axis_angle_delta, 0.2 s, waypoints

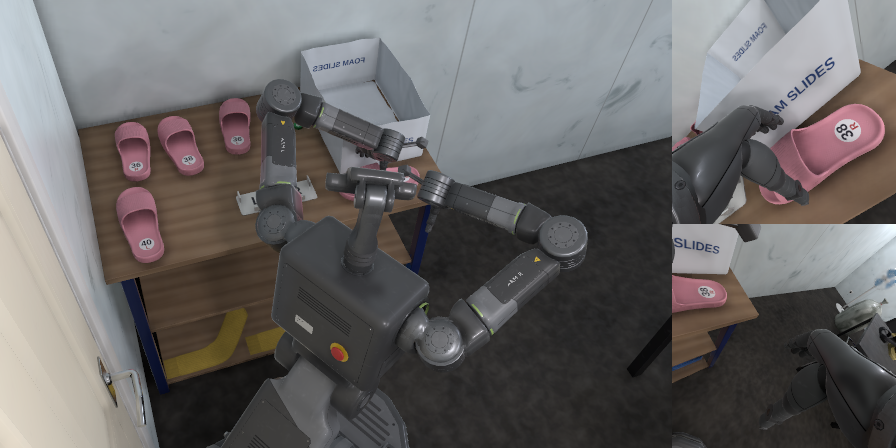R 436 16 164, 0 0 -100, 100 0 0, 96, tips 15 -12 123, 21 106 124, 4 106 125, -13 107 122, -28 104 102. L 521 290 80, 0 0 -100, -59 -81 0, 96, tips 15 12 123, 21 -106 124, 4 -106 125, -13 -107 122, -28 -104 102. Base. Camera -635 -449 1487, 51 38 -78, 65 -76 5

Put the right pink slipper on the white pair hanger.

right position: 0.0 0.0 0.0; rotation: 0.67 -0.74 0.06 0.1
left position: 0.0 0.0 -0.3; rotation: -0.11 0.11 0.99 0.5
base: 0.0 0.0 0.0
